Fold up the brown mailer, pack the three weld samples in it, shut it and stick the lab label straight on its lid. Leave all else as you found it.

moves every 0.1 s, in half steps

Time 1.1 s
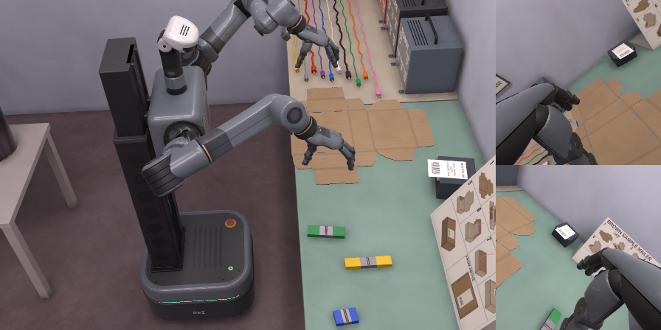C544 R530776539500600500600500501096t517487622i529606624m506607625r482607621e423754510 L532766641501600500400501499096t517513622i529394623m506393625r482393621e477752721

hold
B496500497
B488500490
B482500484
B485500486
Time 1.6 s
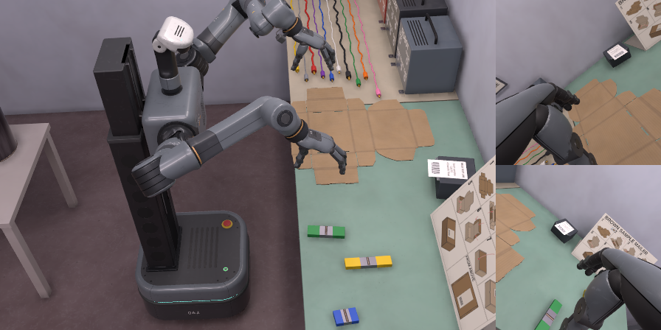C544 R522776536500600500600500498096t517487622i529606623m506607625r482607621e416754509 L527766637500600500400500502096t517513622i529394623m506393625r482393621e475752720

hold
hold
hold
hold
hold
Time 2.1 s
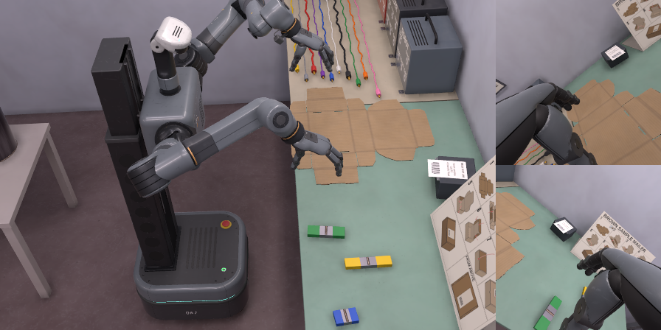C544 R521776535500600500600500497096t517487622i529606623m506607625r482607621e413754509 L526766637500600500400500503096t517513622i529394623m506393625r482393621e474752719

hold
hold
hold
hold
hold
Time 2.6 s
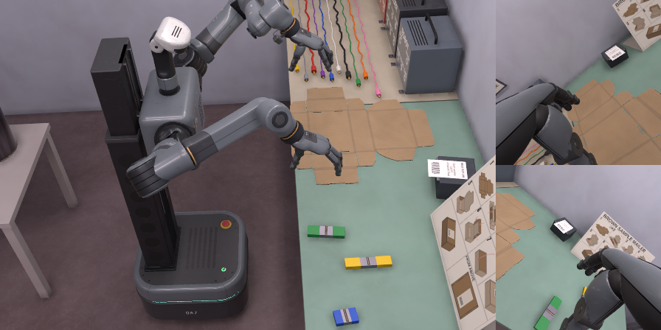C544 R521776535500600500600500497096t517487622i529606623m506607625r482607621e414754509 L526766637501600500400501503096t517513622i529394623m506393625r482393621e474752719

Re496488503 Le500496502
Re492480503 Le501492504
R500502500e491476506 Le499488506
Re491476506 Le499488506
Re491472506 L498502500e501486506
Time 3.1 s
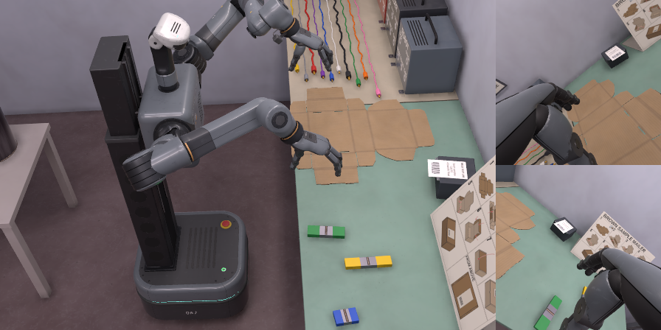C544 R521776535500600500600500497096t517487622i529606623m506607625r482607621e412749510 L526766637501600500400501502096t517513622i529394623m506393625r482393621e474749720

Re491468506 Le501484508
Re491464506 Le501482508
Re491460506 Le501480508
Re491458506 Le501478508
Re493456505 Le501476508
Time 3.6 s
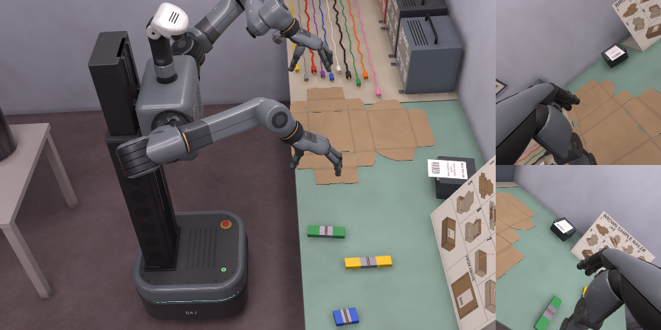C544 R521776535500600500600500497096t517487622i529606623m506607625r482607621e410739512 L526766636501600500400501503096t517513622i529394623m506393625r482393621e475744722

R498502500e493454505 Le501474508
Re495452505 Le501472508
Re497452505 Le501472508
Re499454504 Le501474508
Re500456502 Le501474508
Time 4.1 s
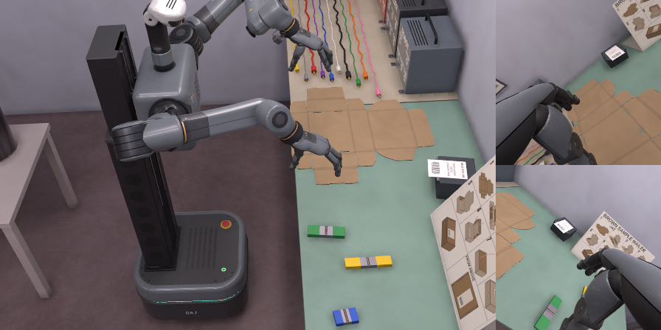C544 R521777535500600500600500497096t517487622i529606623m506607625r482607621e409726513 L526766637501600500400501503096t517513622i529394623m506393625r482393621e475737724

Re502456502 Le503474506
Re502456502 Le503474506
Re504458501 Le503476506
Re504458501 Le503476506
Re506460499 Le503476506
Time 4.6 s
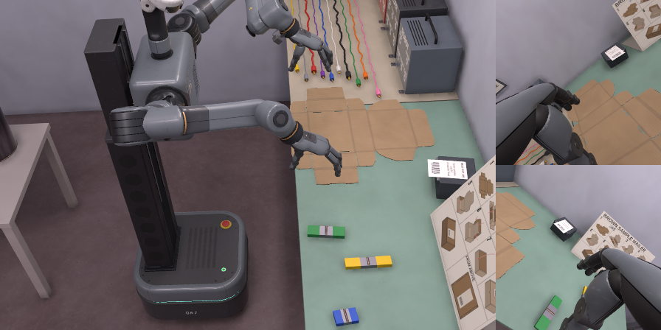C544 R521777535500600500600500497096t517487622i529606623m506607625r482607621e410715513 L526766636501600500400501502096t517513622i529394623m506393625r482393621e476730725

R498498500e506460499 Le503474506
Re508460497 L498500500e503474504
Re510460496 L498500500e503474504
Re511462496 Le505474503
Re511466494 Le505476503
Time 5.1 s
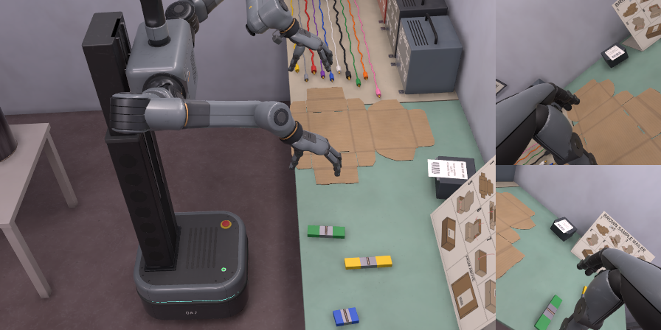C544 R521776535500600500600500497096t517487622i529606623m506607625r482607621e412704512 L526766637500600500400500502096t517513622i529394623m506393625r482393621e477723726

Re511468492 Le504476501
R498500500e511472492 Le504478501
Re509478492 Le502482502
Re507482495 Le502486502
Re507486495 L498498500e502488502
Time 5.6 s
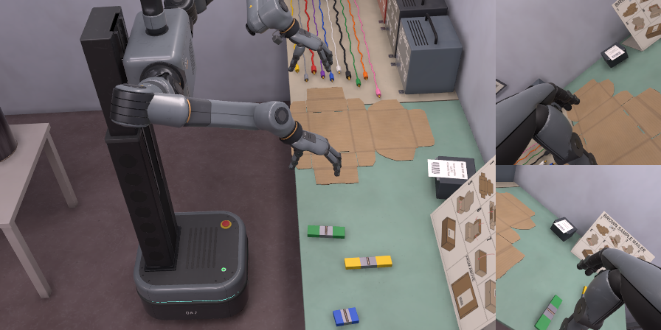C544 R521776535500600500600500497096t517487622i529606623m506607625r482607621e415697510 L526766636500600500400500502096t517513622i529394623m506393625r482393621e478717727

Le502490500
hold
R500498500e504494497 Le500494500
Re502492498
hold
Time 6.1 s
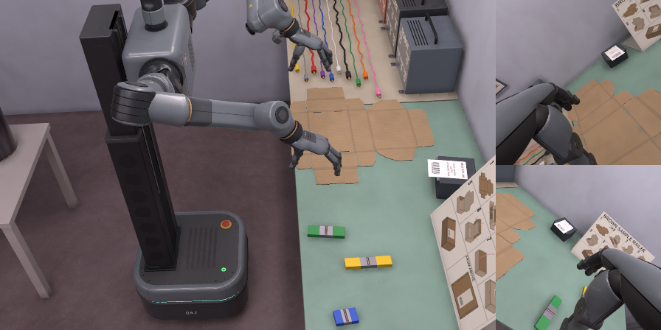C544 R521776535501600500600499497096t517487622i529606623m506607625r482607621e416695509 L526766637500600500400500502096t517513622i529394623m506393625r482393621e478715727

hold
hold
hold
E502509
E509532
E518564
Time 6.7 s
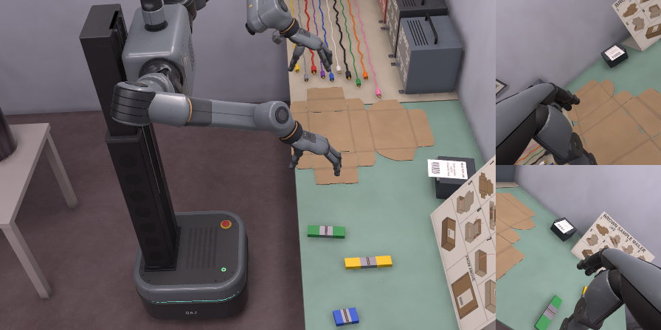C544 R521776535501600500600499497096t517487622i529606623m506607625r482607621e416695509 L526766636500600500400500502096t517513622i529394623m506393625r482393621e478715727

E525591
E528602
E525592
E517563
hold
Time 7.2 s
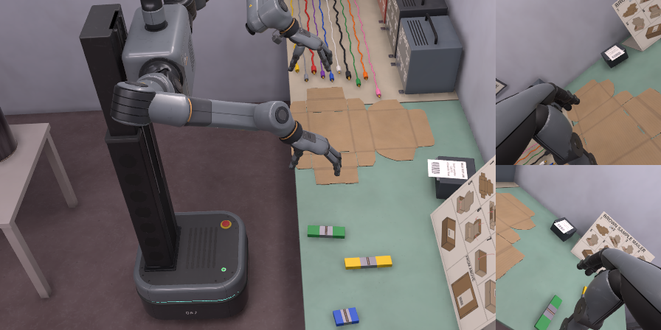C544 R521776535501600500600499497096t517487622i529606623m506607625r482607621e416695509 L526766636500600500400500502096t517513622i529394623m506393625r482393621e478715727

hold
hold
hold
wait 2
R517524530500500502500 L517530532500500502500
R533550559500500504500 L531560561
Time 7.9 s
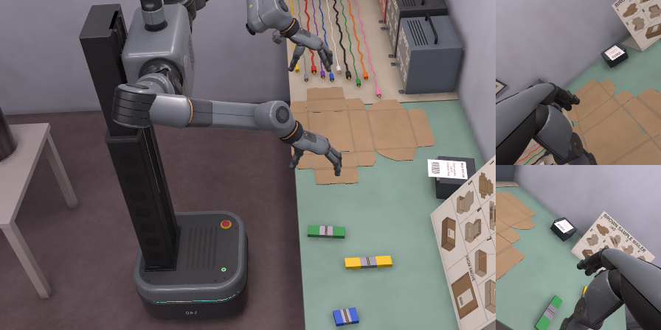C544 R522778537500600500600500497096t517487622i529606623m506607625r482607621e418699507 L527768639500600500400500503096t517513622i529394623m506393625r482393621e477716728

R544560569 L540576573500500504500
R545558567500500502500 L542576573500500504500
R544558569500498502500 L540574573500500504500
R540558571500498502500e574620514 L536572573
R540558571500498502500e575596528 L534572575500500502500
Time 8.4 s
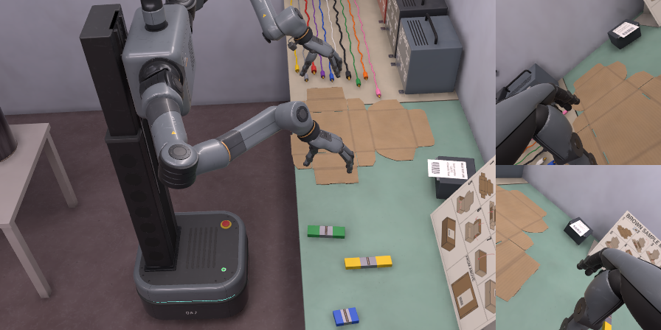C544 R534794556496600501600504497096t517487622i529606623m506607625r482607621e438739501 L538788658497600500400497503096t517513622i529394623m506393625r482393621e469724738

R542558571500500502500e571584536 L536572573498500502500e480514516
R542560569500500504500 L538572573498498504500
R542560569 L538572571500498504500
R539560567500498502500 L538574573
R539558567500498502500 L536572573500500502500
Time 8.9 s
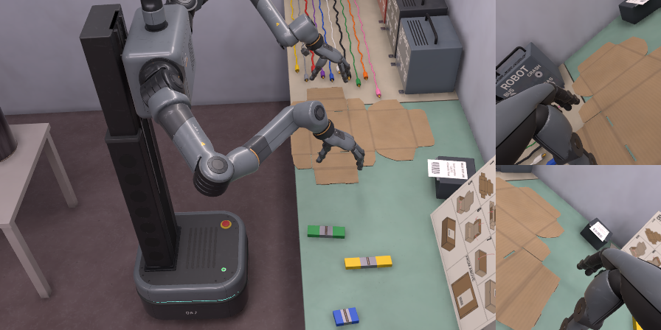C544 R545811574493600500600507498096t517487622i529606623m506607625r482607621e456759513 L548808678493600500400493502096t517513622i529394623m506393625r482393621e465730741

R539558567500500502500 L536570571500500502500
R537554563500500502500 L535566565500500502500
R525534539 L523542542
L506514514
hold
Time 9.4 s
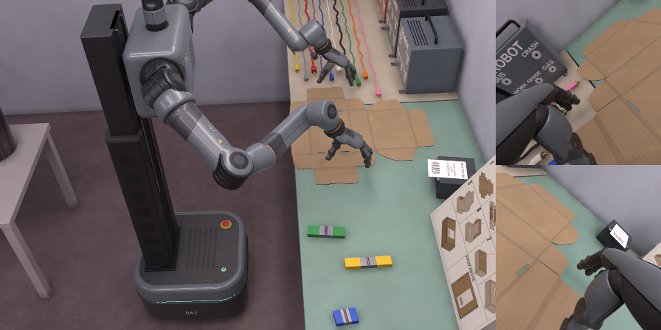C544 R553821587490600500600509498096t517487622i529606623m506607625r482607621e465767525 L555822692491600500400491502096t517513622i529394623m506393625r482393621e466735740

hold
hold
hold
L502502502
R502500500
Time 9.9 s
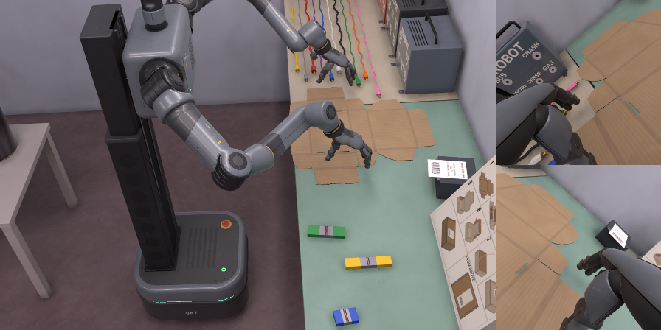C544 R553821587491600500600509498096t517487622i529606623m506607625r482607621e465767525 L555822692492600500400492502096t517513622i529394623m506393625r482393621e466735740

hold
hold
hold
L500540500
R498506500 L498576500e514536486
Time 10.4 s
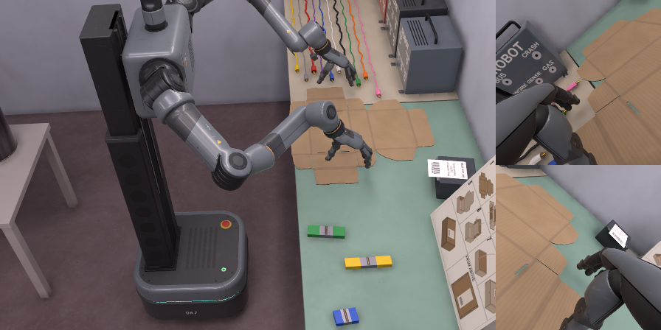C544 R553821587491600500600509498096t517487622i529606623m506607625r482607621e465767525 L555824692492600500400492502096t517513622i529394623m506393625r482393621e466737740

R500542500 L496572500
R502574500 L496544498500498500500
R498568502 L488520490
R494542502e496512504 L476508485
R480520504 L460506483
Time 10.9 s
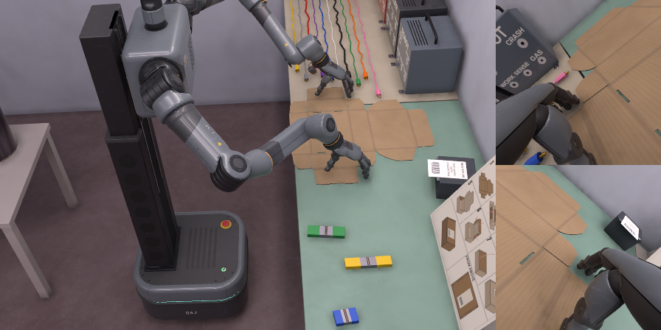C544 R552834587491600500600509499096t517487622i529606623m506607624r482607621e464772528 L553835690492600500400492501096t517513622i529394623m506391624r482393621e467742738

R464506503 L448506483
R446506497 L442506481m500503501
R436504487m500497501 L442506479m500504501
R434504479 L443506475
R435504471m500497501 L445506469500502504500m500505501
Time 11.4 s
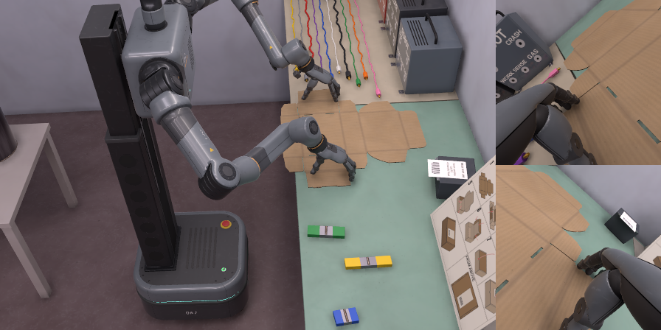C544 R539835585493600500600507498096t517487622i529607623m506609624r482607621e455772520 L539835685493600500400493501096t517513622i529393623m506391624r482393621e461743742

R439504463m500497501 L449506465e496502502
R445504457m500496501 L453506459m500505502e502504498
R453504449 L459506455i500501500e506506496
R463502447 L469504457
R491486466e488468478 L494490486m500504501
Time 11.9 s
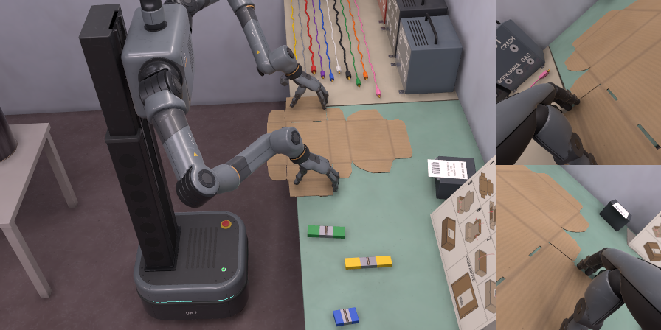C544 R526835574493600500600507499096t517487622i529606623m506607625r482607621e442766510 L528834674493600501400493502096t517513622i529395624m506394625r482393621e461744742

R518466490 L516474516i500499500
R522448500m500501500 L522452522m500501500
R510444498 L510442514m500497499
R500462498 L500458504
R498486498 L498484500
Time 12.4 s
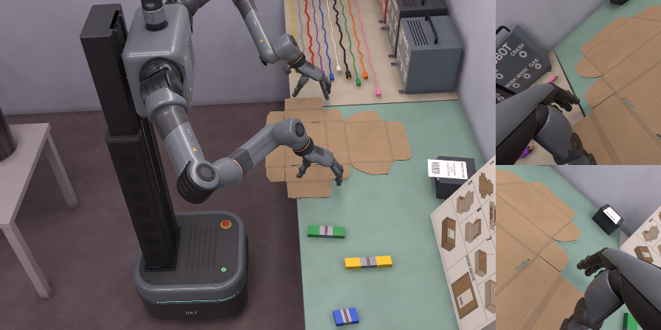C544 R528824572491600500600509498096t517487622i529606623m506606625r482607621e444760508 L531824677492600500400492502096t517513622i529394623m506394625r482393621e460737744

hold
hold
hold
Lt517491502i501493497m500496500
Lt548462498i502482491m500484497r499493497
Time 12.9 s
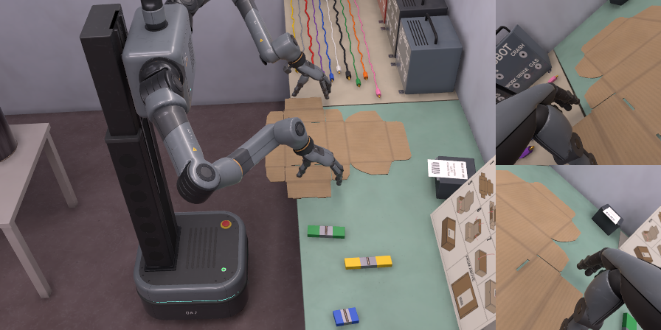C544 R529824572491600500600509498096t517487622i529606623m506606625r482607621e445760508 L531824677491600500400491502096t517513622i529394623m506393625r482393621e460737744

Lt560431480i503470480m500473492r498479491
Lt540411460i503472478m500466484r497474486
Lt498417454m500474484r497473482
Li501494493r498483486
Lt478475487i501496495m500491492r499490490
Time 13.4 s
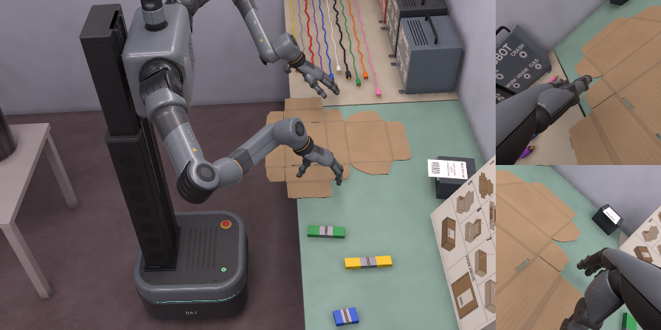C544 R529824572491600500600509498096t517487622i529606623m506606625r482607621e445760508 L531824677491600500400491502032t570405577i533360600m506353607r479360602e460737744

Lm500494494r500497496
Lt494497499r500498497
Rt500497499i500504498m500502499 Lt498499499
Rt500489495i501512493m500509495r500505498 Lt499499499
Rt500482490i502518489m500517489r499509495
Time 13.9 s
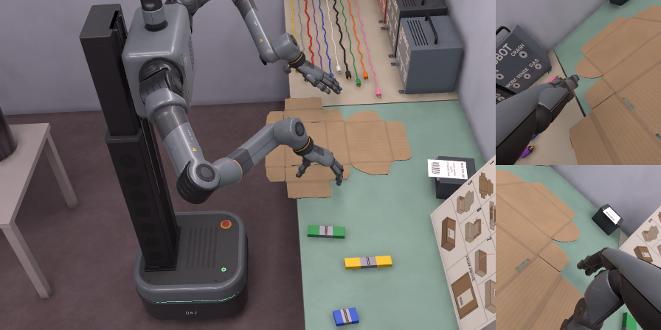C544 R529824572491600500600509498096t517484621i529608623m506609624r482608621e445760508 L531824677491600500400491502028t559397574i533357596m506347602r478356597e460737744

Rt500480487i503523484m500519487r498518488
Ri502516487m500512490r498519486
Rt500492493i501508492m500510492
Ri500503495r499507493
Ri500501498m500504497
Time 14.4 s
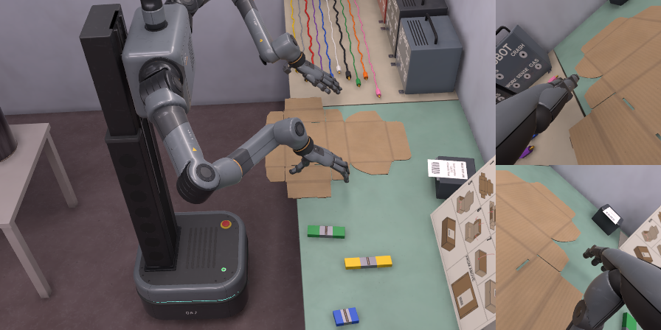C544 R529824572491600500600509498096t517464607i532629608m506629609r480629606e444760508 L531824677491600500400491502028t559397574i533357596m506347602r478356597e460737744

hold
R498500506 L500500502500502498500
R489506540500500496500 L502506512498514494500
R480510578500500492500 L503514524498528492500
R474512597500502490500e523556540 L505516532498534490500
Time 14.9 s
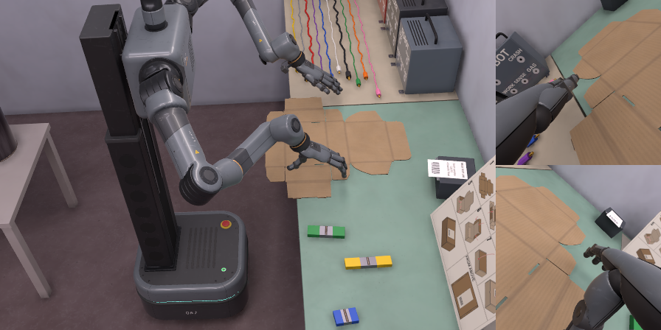C544 R526825580494600500600506498096t517464607i532630606m506631607r480630604e446765511 L531825679495600501401495513028t559397574i533357596m506347601r478356597e457737745

R474512601500502488500e525554545 L507516534496534488500
R474512599500500490500 L511516532496534488500
R474514597500500490500 L513516530496534488500
R474514595500500490500 L515516530496534488500
R474514597500500490500e523546566 L517516528498534488500
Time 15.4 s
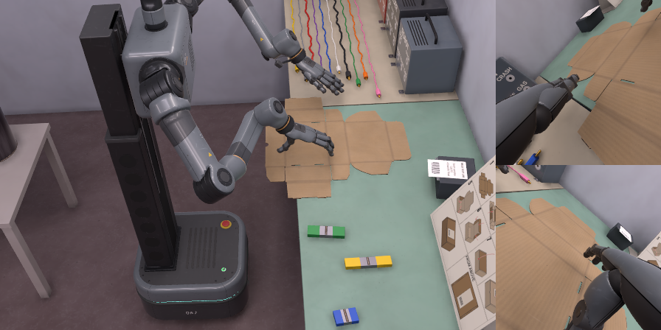C544 R520828607504600500600496497096t517464607i532630606m506631607r480630604e452780526 L535830688506600497410506544028t559397574i533357596m506347601r478356597e452736748

R476516597500500490500e525540569 L519516528498534488500
R478520596500500492500e522538574 L521516526496534490500
R484532592e520536578 L523514526496534490500
R490540584502500496500e516528574 L525512523498532488500
R493530558500498490500 L526514521498532488500
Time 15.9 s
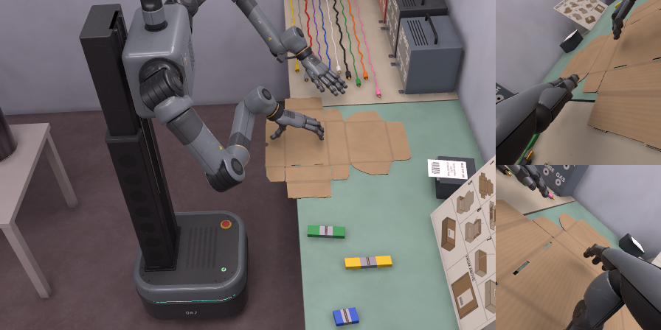C544 R515836632510599500599490497096t517464607i532630606m506631607r480630604e458790546 L541834695515599492430516570028t559397574i533357596m506347601r478356597e454738747

R497512528500498484500 L528514519496534488500
R496504508502500480500 L528512517498534488500
R496502500501500476500 L530512513498534488500
R496500498499500476500 L538518507496532488500
R496500498499500476500t501499499 L544524497496530486500
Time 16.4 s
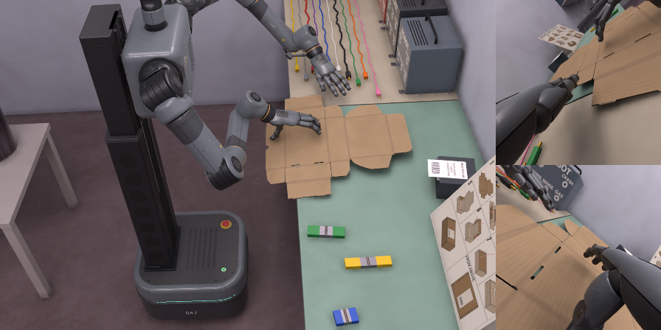C544 R515837636529596499596471497096t517463607i532630606m506631607r480630604e457792549 L550837698522596483459525587028t559397574i533357596m506347601r478356597e463745741

R494500500499500476500 L550530479496528482500
R494502498499500476500 L553532461494526478500
L541524439496526482500
L522514425500524490500
R500500500500500498500 L514506420500524492500
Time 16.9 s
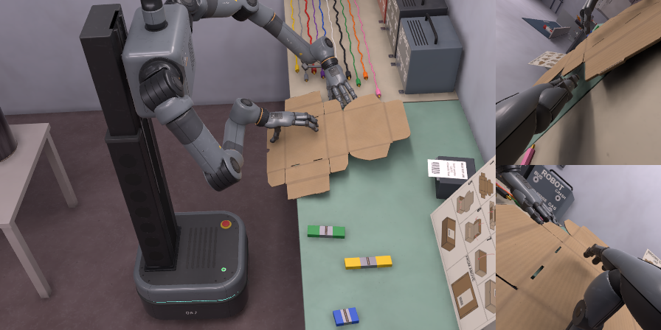C544 R514837636543590499590457498096t517463606i532630606m506631607r480630604e455793549 L561844686530591472487533593028t559397574i533357596m506347601r478356597e474759726

L512504418500524492500
L510502414500522492500
L510500418502520490500
L515488436500518484500
L517482460498514480500
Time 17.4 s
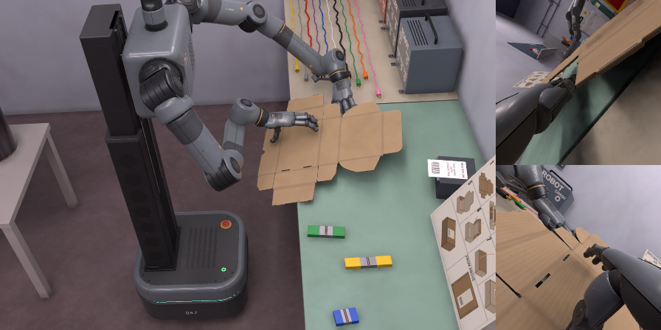C544 R514837636544590499590456498096t517463606i532630606m506631607r480630604e455793549 L564844664533588466509533594028t559397574i533357596m506347601r478356597e481763713

R500500500 L514486482498508488500
L504494494498502496500
hold
L500500502
Rt499500500
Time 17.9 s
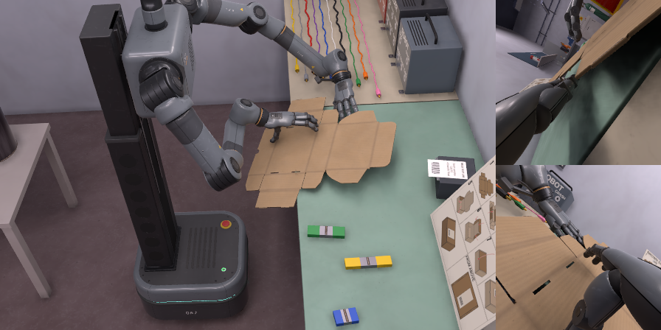C544 R514837636544590499590456498096t517463606i532630606m506631607r480630604e455793549 L566842662537585463514534593028t559397574i533357596m506347601r478356597e481763712

hold
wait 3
L498500498
hold
hold
hold
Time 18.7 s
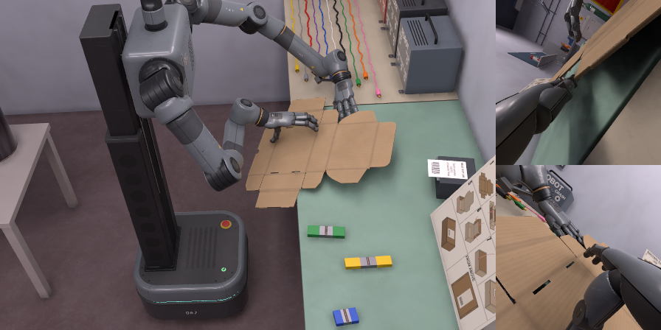C544 R514837636544590499590456498096t517463606i532630606m506631607r480630604e455793549 L566842661537585463514534593028t559397574i533357596m506347601r478356597e481763712

L495502526502490512500
L489506552504478522500
L492506572502474518500
R500498500500500500500 L494506580500474512500
R498494500e506496498 L494504584500474510500
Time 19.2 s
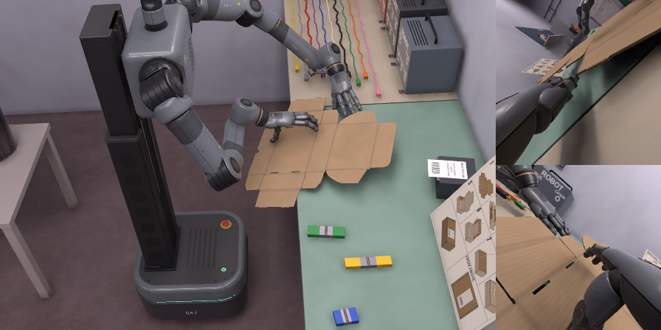C544 R514836636544590499590456498096t517463606i532630606m506631607r480630604e455793549 L564843676531590471493533594028t559397574i533357596m506347601r478356597e477761720

R496488500500500502500 L496502576500476510500
R496484500 L497502546500484506500
R496482500500498502500 L500500516
R496482500t501500500
R498480498
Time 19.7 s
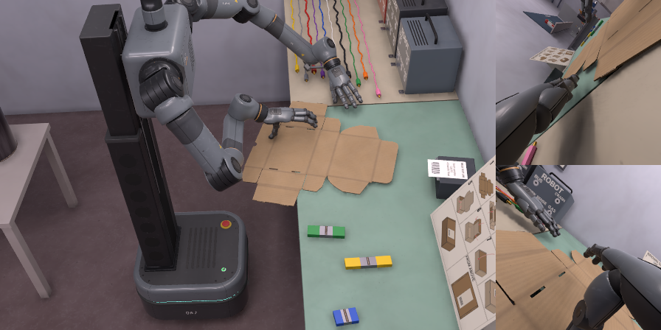C544 R513832636542591499591458499096t517463606i532630606m506631607r480630604e456792548 L563844687530592474480532593028t559397574i533357596m506347601r478356597e474760725

R496478492500502500500
R494474480498506498500
R487468448494516498500e491494476
R480466418492522498500e483492460
R474476405490524498500e473492453
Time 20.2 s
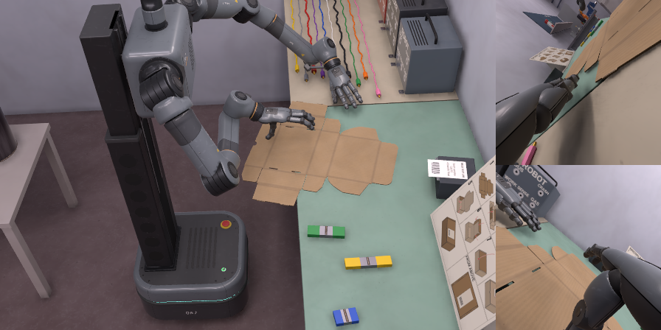C544 R510825626542590492590457491096t517463606i532630606m506631607r480630604e454791542 L563844687530592474481532593028t559397574i533357596m506347601r478356597e474760725

R470488403490524498500e467492451
R468496403490522498500e463488449
R466500403490522498500e459486447
R464502401490524498500e457482449
R464502401490524498500e443486451
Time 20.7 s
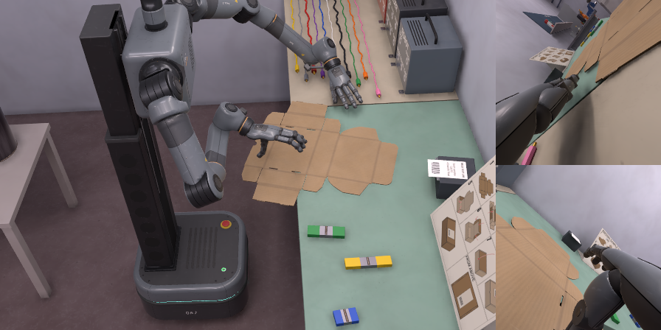C544 R501823598541588476586454476096t517463606i532630606m506631607r480630604e444787527 L563844687530592474481532593028t559397574i533357596m506347601r478356597e474759725

R462502401490522498500e417494456
R462500401490522498500e399496462
R462500403490522498500e393492470
R464500409490522498500e411484474
R477500442e452486483
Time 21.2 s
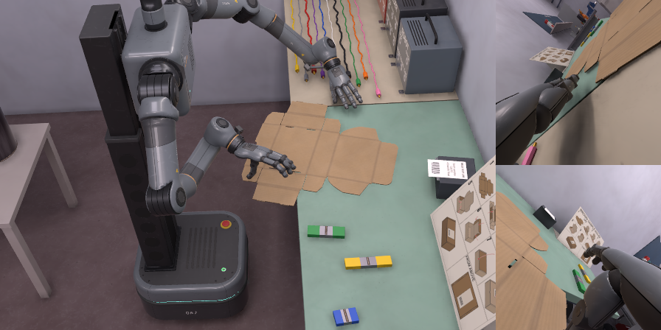C544 R490823570535585461578451462096t517463606i532630606m506631607r480630604e419784517 L563844686531592474481532593028t559397574i533357596m506347601r478356597e474759725

Re486494494
hold
L500500500
hold
hold
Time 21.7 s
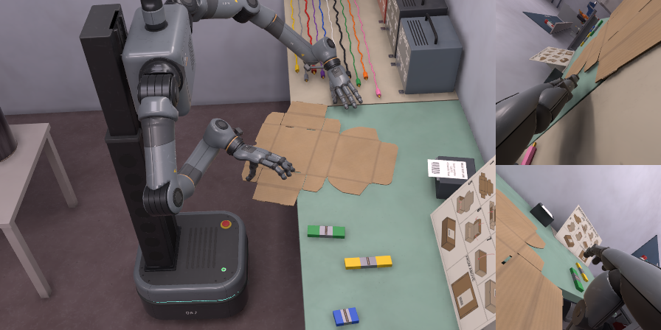C544 R490823569535585460578450462096t517463606i532630606m506631607r480630604e417783516 L563844686530592475481532593028t559397574i533357596m506347601r478356597e474759725

hold
hold
R500532506
R498560512
R502554512
R508534508
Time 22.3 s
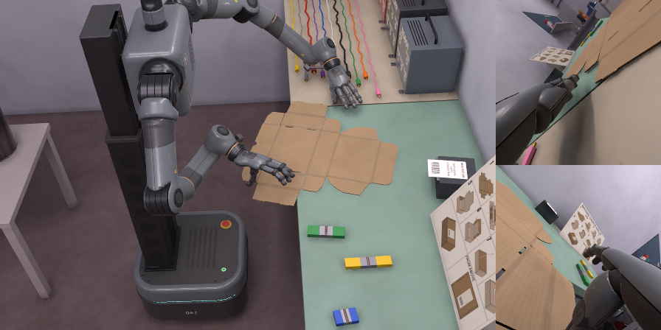C544 R490832571535585460578450462096t517463606i532630606m506631607r480630604e417786520 L563844686530592475481532593028t559397574i533357596m506347601r478356597e474759725

R518516508
R526504509e522510512
R534500501e524504505
R540500489e520498500
R542500483e518494498
